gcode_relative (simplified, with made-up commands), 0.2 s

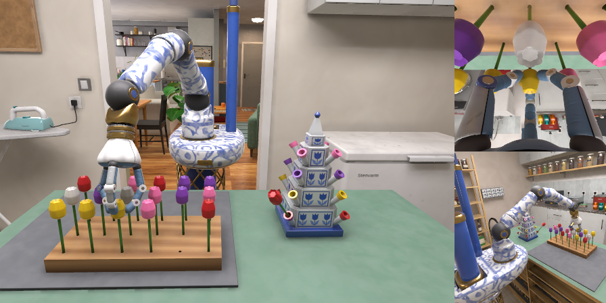R 724 -130 155, 41 1 -91, 45 87 21, 27, tips 0 -22 146, 19 10 146, -18 10 146. Base. Camera 1293 88 452, -96 3 -28, 3 100 1

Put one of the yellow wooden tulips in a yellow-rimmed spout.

G91 G1 X0.0 Y0.0 Z19.0 A0.0 B0.0 C0.0 S11.9
M100 (index) 0.4 1.1 0.2
